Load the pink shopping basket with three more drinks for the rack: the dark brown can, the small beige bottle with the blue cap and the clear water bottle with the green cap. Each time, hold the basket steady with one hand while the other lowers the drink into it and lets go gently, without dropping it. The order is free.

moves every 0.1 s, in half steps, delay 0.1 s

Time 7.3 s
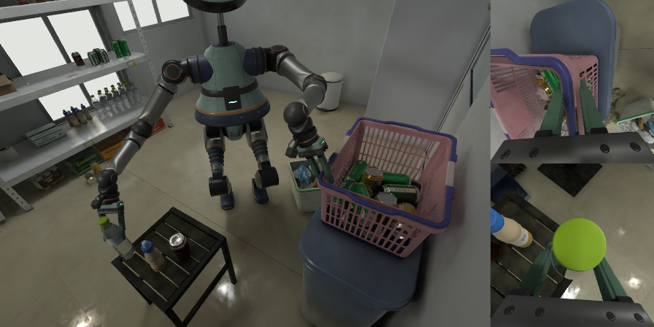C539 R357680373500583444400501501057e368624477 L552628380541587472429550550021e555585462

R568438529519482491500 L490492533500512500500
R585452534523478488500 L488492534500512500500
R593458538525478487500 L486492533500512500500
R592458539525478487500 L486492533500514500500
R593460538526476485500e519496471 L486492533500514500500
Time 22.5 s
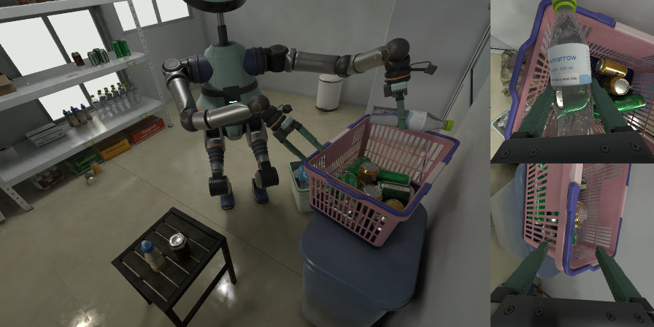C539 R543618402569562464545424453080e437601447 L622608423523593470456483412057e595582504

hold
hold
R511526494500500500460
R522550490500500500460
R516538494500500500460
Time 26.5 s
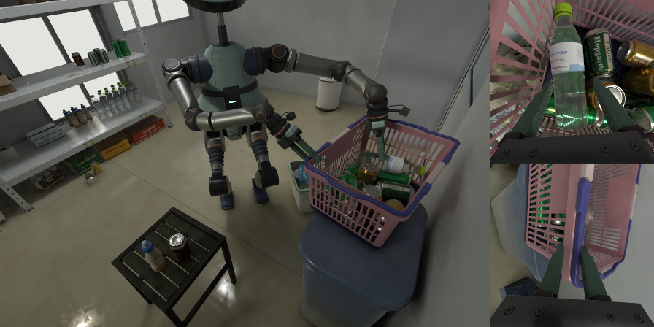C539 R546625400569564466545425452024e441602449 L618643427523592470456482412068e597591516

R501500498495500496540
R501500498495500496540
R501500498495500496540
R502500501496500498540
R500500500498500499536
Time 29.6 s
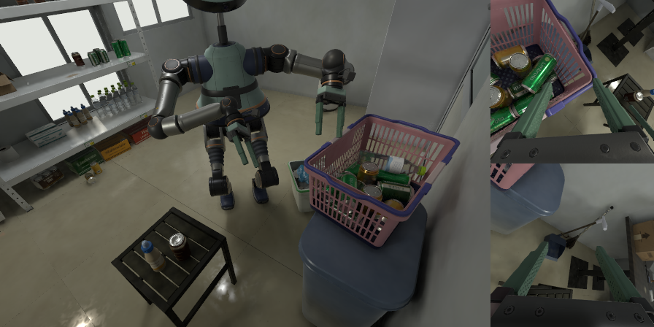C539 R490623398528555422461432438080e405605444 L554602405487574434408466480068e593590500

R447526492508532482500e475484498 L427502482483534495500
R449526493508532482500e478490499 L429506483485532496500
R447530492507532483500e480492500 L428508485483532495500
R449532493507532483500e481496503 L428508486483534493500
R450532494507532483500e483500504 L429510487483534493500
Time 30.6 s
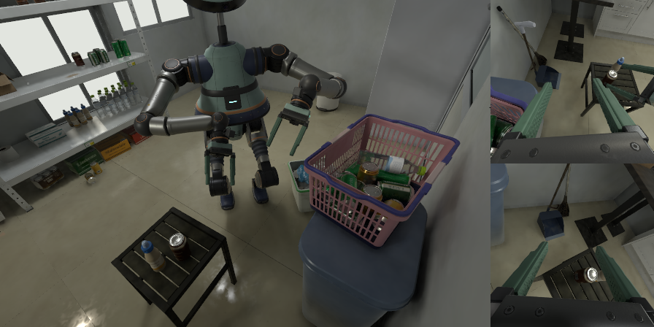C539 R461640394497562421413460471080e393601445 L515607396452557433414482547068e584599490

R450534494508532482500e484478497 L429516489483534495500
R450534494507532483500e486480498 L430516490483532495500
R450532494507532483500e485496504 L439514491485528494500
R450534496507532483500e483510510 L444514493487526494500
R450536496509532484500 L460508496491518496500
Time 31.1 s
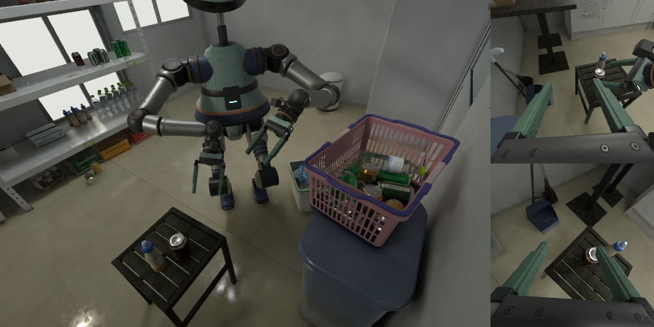C539 R447649392485568429403476498080e388597445 L496611393436551442431496572068e575603482

R450534496507532483500 L477504497494510498500
R450534496507532483500 L490502498496506498500
R451536497507532483500
R451534497507532483500
R452534495507532483500
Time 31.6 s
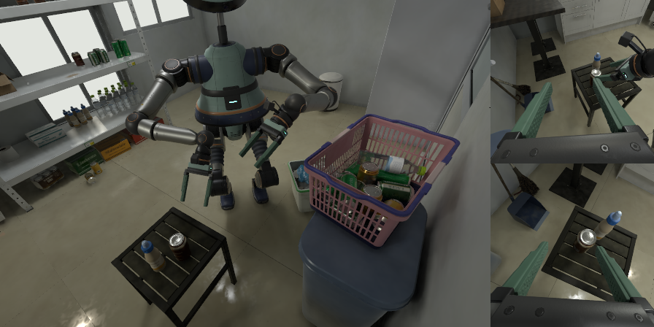C539 R434658391475576440404491527080e383601449 L491612393433550445437501578068e572604479

R456538492507532483500
R458546486506528485500 L500500500
R461560475504516491500
R466572464
R476560466500500500500
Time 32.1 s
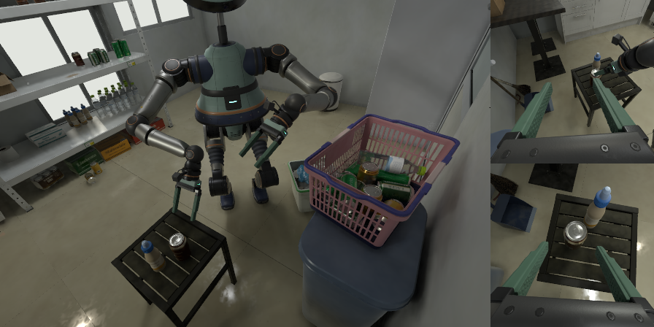C539 R422672386472582450413500549080e380606452 L491612393433550445437500578068e572604480

R485542474
R493522486
hold
hold
hold
hold
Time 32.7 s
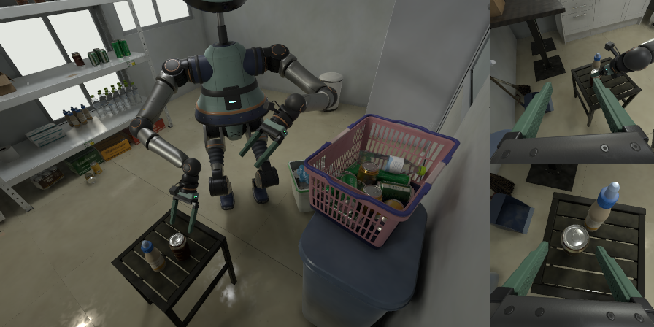C539 R419679382472582450412500548080e382609453 L491612393433550445437500578068e572604480

hold
hold
R503500499
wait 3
R493518497 L500500500500500500512
R486538492
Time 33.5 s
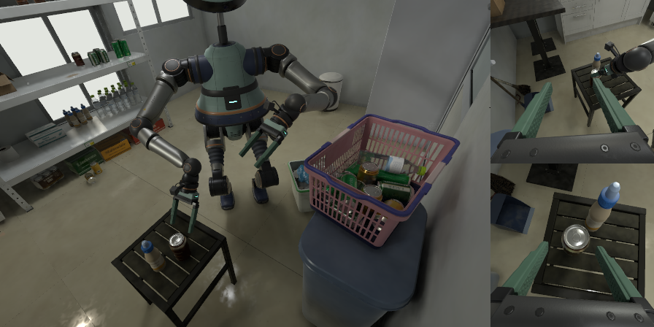C539 R419680381472582450412500548080e382609453 L491612393433550445437500578068e572604480

R482552486
R483552480
R482554477
R483550473
R486542477
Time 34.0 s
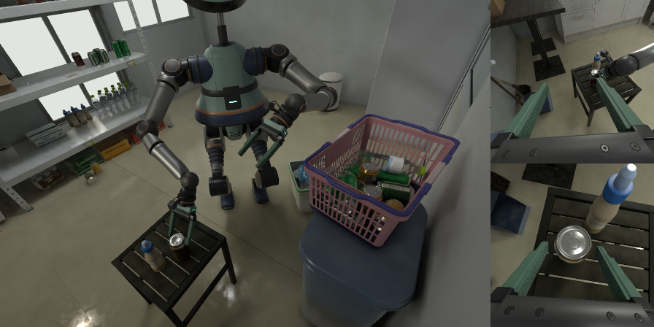C539 R414693376472582450413500548080e387613453 L491612393433550445437500578080e572604480

R490532483500500500500
R495518491
hold
hold
R500500500500500500483
hold
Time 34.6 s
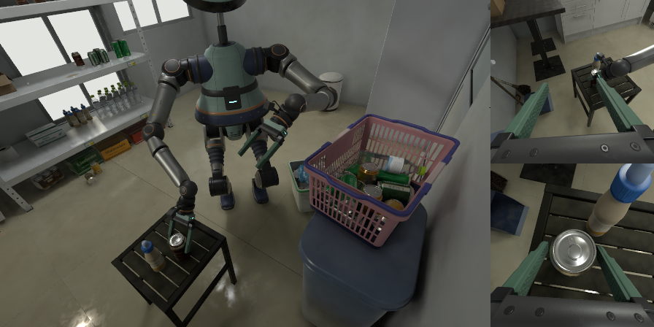C539 R412699373472582450412500548080e392616453 L491612393433550445437500578080e572604480

hold
hold
R501494498500500500495
R501474498e486482492
R503448497501498498500
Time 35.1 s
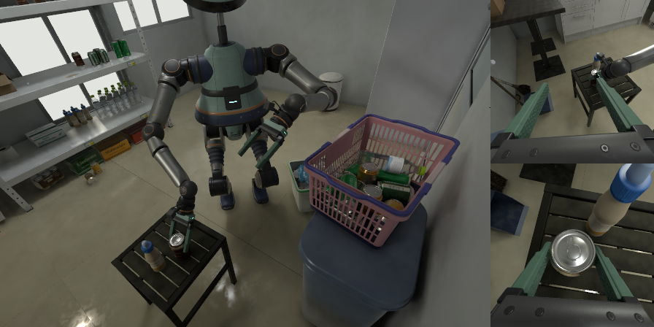C539 R412699373472582450412500548066e392616453 L491612393433550445437500578080e572605480

R518426499501494494500
R538414503501488487500
R558416507504480480500
R569426508506476476500
R575428508507474475500
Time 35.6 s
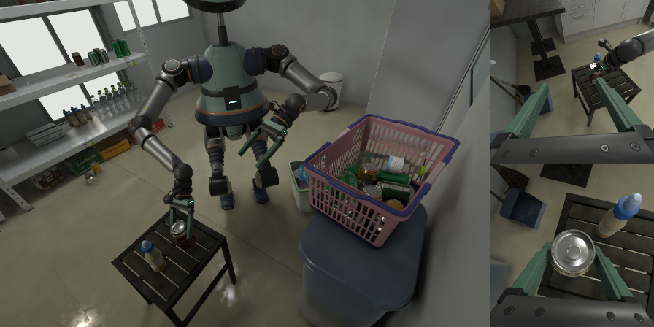C539 R422679374488586450408509538066e382607452 L491612393433550445437500578080e572605479

R579426510507474475500
R580426512505474474500
R577430513505472474500
R577428513507472473500
R577426513507474473500
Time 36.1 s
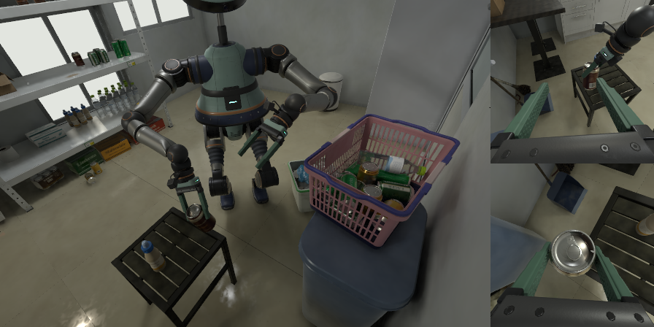C539 R443660378522587456406531515066e378601451 L491612393433550445437500578080e572605479

R577426513507474475500
R579426514507474475500
R577424513506474472500
R572428514506474472500
R560438508503474473500
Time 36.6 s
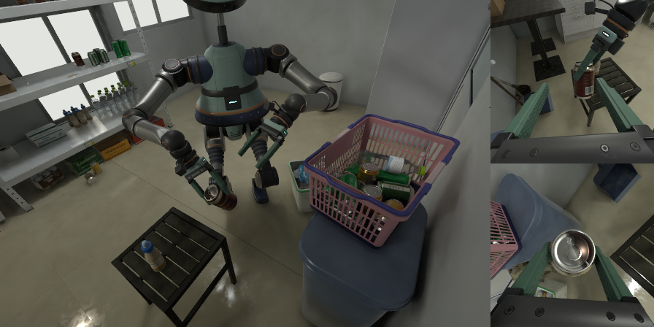C539 R465640381552580471416554496066e382597448 L491612393433550445437500578080e572605479

R550448504501476472500
R540458504500478470500
R538460503500478470500
R534460502498478469500
R532460501498478469500
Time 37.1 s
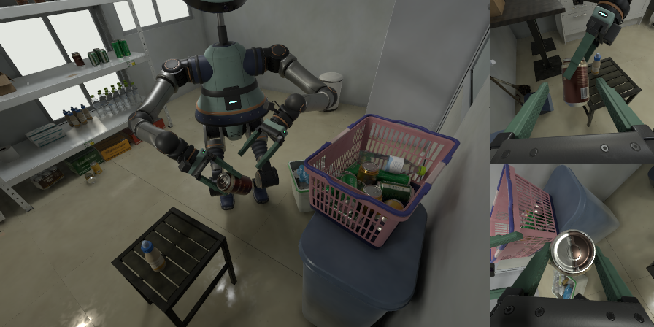C539 R477626382577562486436574479066e388599446 L491612393433550445437500578080e572605479

R530462502499478471500
R528466501498482473500
R522474501498486480500
R514482502499490487500
hold
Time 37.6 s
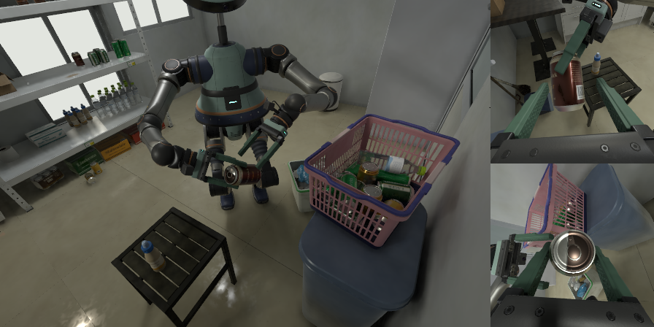C539 R484618382591542499459586469066e396602445 L491612393433550445437500578080e572605479

hold
R500498500501500498500
R500498500
hold
L501502498
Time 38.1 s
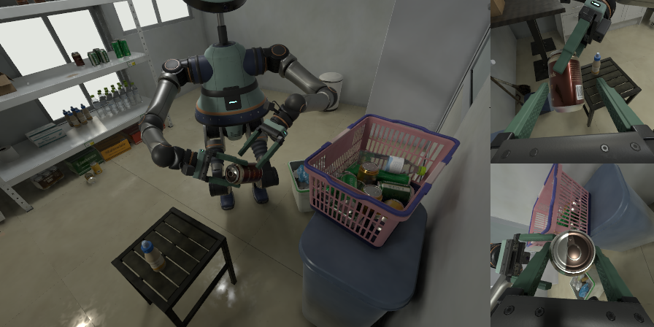C539 R485617382591541500462587468066e398602444 L491612393433550445437500578080e572605479

L499516487503494503500
L497532472505490504500
L482538466
L469534465
L466528468
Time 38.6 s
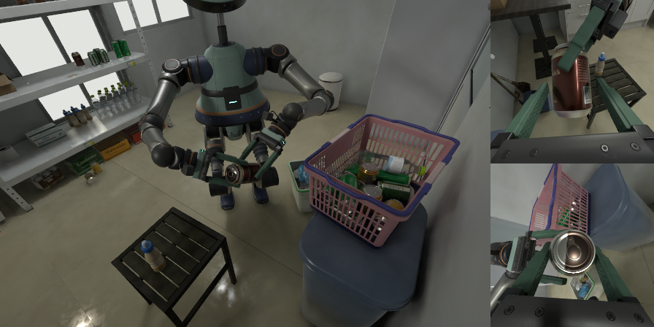C539 R485617382591541500461587468066e398602444 L489619387434550444434497575080e569607478

L473522476500498500500
L484510487
hold
hold
hold
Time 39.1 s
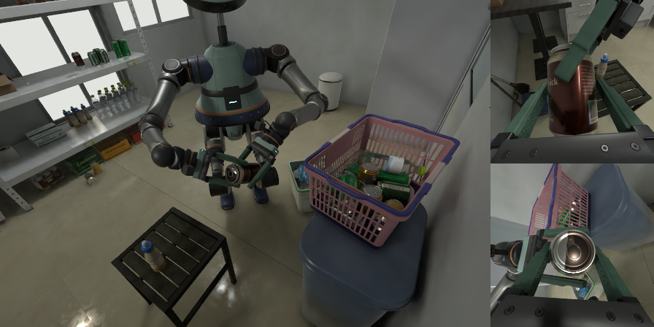C539 R485617382591541500461587468066e398602444 L484623382435550443433497574080e562608474

L502500501500500500483
hold
hold
hold
L499500502500500500494
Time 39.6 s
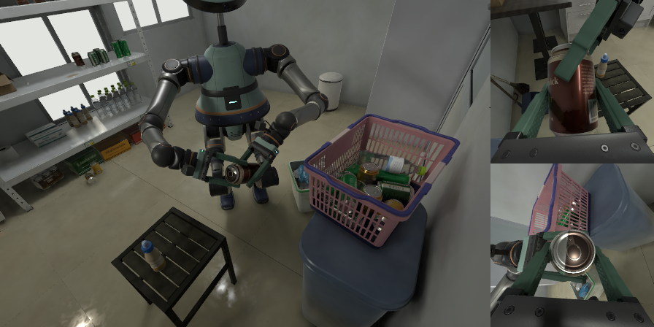C539 R485617382591541500461587468066e398602444 L484623382435550443433497574066e562608474

hold
hold
hold
R500498500500500500514
hold
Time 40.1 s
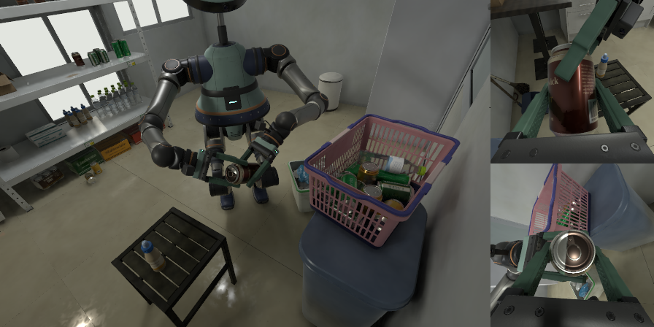C539 R485617382591541500461587468067e398602444 L484623382435550443433497574066e562608474

R500502500
hold
R493500501
R480494500
R466486498 L507496490
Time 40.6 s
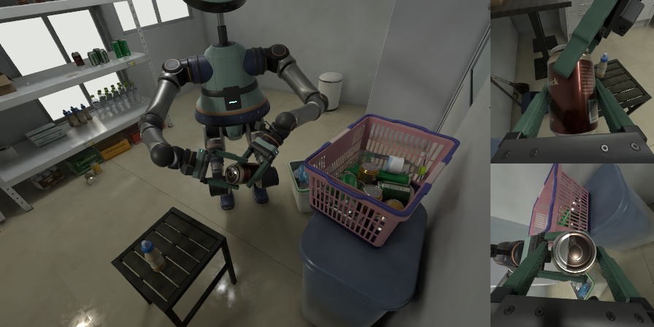C539 R484616382591541500461587468080e397602444 L484623382435550443433497574066e562608474

R456480501 L521498472
R456480501 L543494455
R468486499 L564488442498498499500
R484490502497498501500 L581472448495492496500
R500496504493494501500 L589454471494486493500
